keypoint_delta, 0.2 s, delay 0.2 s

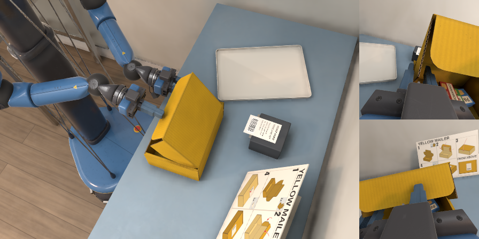R -149 895 507, 89 21 -41, -42 0 -91, 0. L -54 974 644, 93 13 -36, -35 -4 -93, 26. Base. Camera 1123, -8 88 47, 100 10 0

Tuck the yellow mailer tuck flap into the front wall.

R500500500501501499500501499 L447460504500555524489557528 B500500500
